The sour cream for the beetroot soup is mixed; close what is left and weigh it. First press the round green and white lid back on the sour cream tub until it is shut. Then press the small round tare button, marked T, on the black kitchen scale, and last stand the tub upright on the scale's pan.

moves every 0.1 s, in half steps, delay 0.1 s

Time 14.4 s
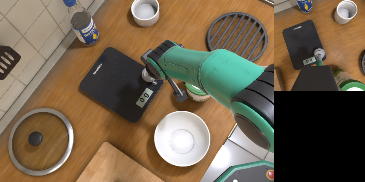C571 R484722338480595524578500563040e534598277

R542416485496510497500
R570436478494512496500
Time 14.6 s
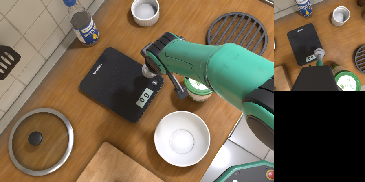C571 R486712337482595524580500560040e537590274

R589460472494512496500
R595478471495510496500
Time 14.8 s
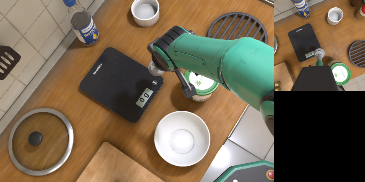C571 R494706334484596523583501556040e541583272

R599490469496510497500
R594492469496510497500
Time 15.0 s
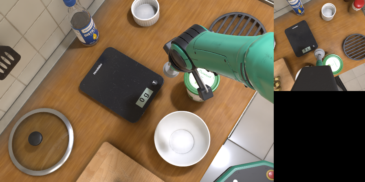C571 R505704331486596522585500553040e546578271

R579494475496508497500
R560498481498506496500
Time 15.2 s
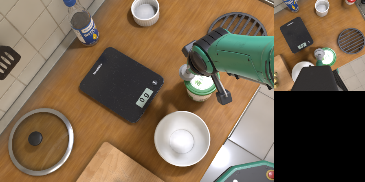C571 R514703328487597522586501550040e550575270

R535502489
R515504494
